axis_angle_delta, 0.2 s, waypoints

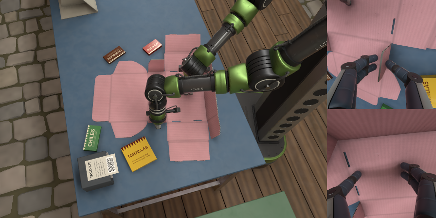R 425 34 18, 0 1 -100, -4 100 1, 87, tips 0 -54 144, 12 49 146, -12 51 146. L 558 218 61, 2 -31 -95, -6 95 -31, 17, tips 0 17 146, 12 -16 146, -12 -18 146. Base. Camera 531 677 1105, 0 -43 -90, -100 -1 0

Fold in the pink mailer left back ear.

right position: -0.1 -0.2 -1.3; rotation: -0.99 0.01 0.13 0.7; gripper: 8.5; thumb: 0.0 0.3 0.1; index: 0.0 0.1 0.1; middle: 0.0 0.0 0.1
left position: 0.1 0.0 -0.1; rotation: -0.27 0.96 -0.01 0.1; gripper: 0.8; thumb: 0.0 -0.6 0.0; index: 0.0 0.5 0.0; middle: 0.0 0.4 0.0
base: 0.0 0.0 0.0
